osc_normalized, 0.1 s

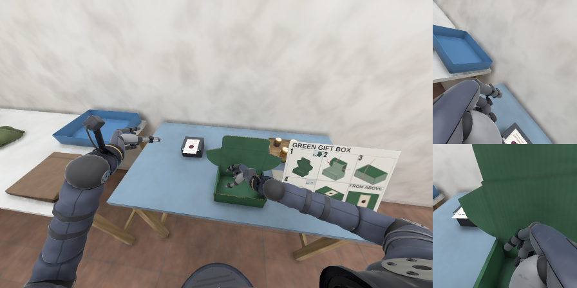R 481 -112 118, 19 72 -67, 97 -26 0, 44, tips 15 6 125, 15 87 126, 6 44 74, -10 40 66, -21 39 59. L 550 181 352, 65 -65 -40, -69 -72 6, 72, tips 15 12 123, 16 -105 124, 6 -44 75, -10 -40 66, -21 -39 60. Base. Head -8 44. Camera 131 -11 682, 71 -10 -70, -14 -99 0

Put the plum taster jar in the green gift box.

[0.006, 0.024, -0.061, 0.000, 0.000, 0.000, 0.08, 0.000, 0.000, 0.000, 0.000, 0.000, 0.000, 0.000, 0.000, 0.000, 0.000, 0.000, 0.000, 0.000, 0.000, 0.000, 0.000, 0.000, 0.000, 0.000, 0.000, 0.000, -0.49, 0.000, 0.000, 0.000, 0.000, 0.000, 0.000, 0.000, 0.000, 0.000, 0.000, 0.000, 0.000, 0.000, 0.000, 0.000, 0.000, 0.000, 0.000, 0.000, 0.000]
